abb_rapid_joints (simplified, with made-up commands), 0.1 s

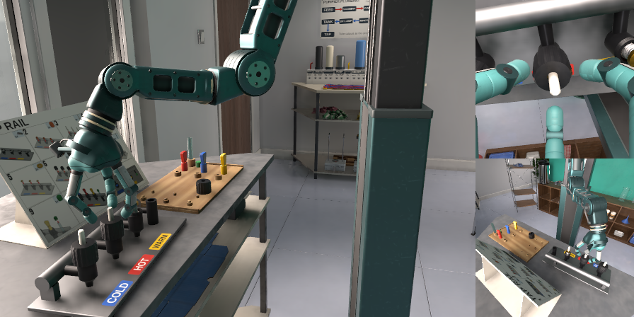R joints -35 15 82 9 -65 164, 425 260 125, -7 -8 -99, -64 -76 11, 53, tips 0 -35 152, 30 17 152, -30 17 152. Torso joints 808. Base. Camera 43 930 439, 18 -94 -29, -98 -18 -3
MoveAbsJ [-35.5,15.2,82.5,8.9,-64.8,164.3], v10, fine, tool0;
g_MoveTo 52.8;
Set_thumb [0.0,-34.9,152.1];
Set_index [30.0,17.3,152.3];
Set_middle [-30.0,17.3,152.1];
Set_torso [808.4];
Set_base [0.0,0.0,0.0];

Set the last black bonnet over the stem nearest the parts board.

MoveAbsJ [-34.0,14.0,93.4,9.8,-74.4,163.9], v500, fine, tool0;
g_MoveTo 53.4;
Set_thumb [0.0,-35.1,152.1];
Set_index [29.7,17.2,152.7];
Set_middle [-30.2,17.6,152.5];
